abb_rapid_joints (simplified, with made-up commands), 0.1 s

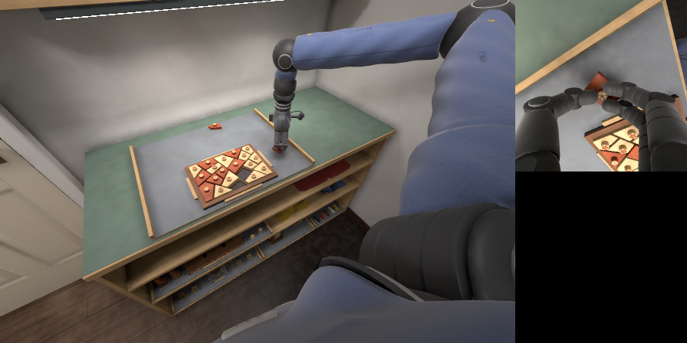R joints 117 64 -123 112 -78 7 -11, 666 -480 879, 0 -1 -100, -83 55 0, 6, tips 0 -16 158, 15 12 160, -15 12 160. Torso joints 617. Base. Camera 124 -49 1433, 59 -35 -73, -51 -86 0
MoveAbsJ [116.5,63.7,-123.1,111.5,-77.7,6.7,-11.1], v10, fine, tool0;
g_MoveTo 6.0;
Set_thumb [0.0,-16.3,158.0];
Set_index [15.2,11.9,160.2];
Set_middle [-15.2,12.4,160.2];
Set_torso [617.2];
Set_base [0.0,0.0,0.0];

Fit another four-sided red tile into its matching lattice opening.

MoveAbsJ [117.9,63.4,-123.7,111.7,-78.2,7.6,-11.0], v100, fine, tool0;
g_MoveTo 3.4;
Set_thumb [0.0,-15.4,157.2];
Set_index [15.2,10.7,160.0];
Set_middle [-15.2,10.5,159.2];
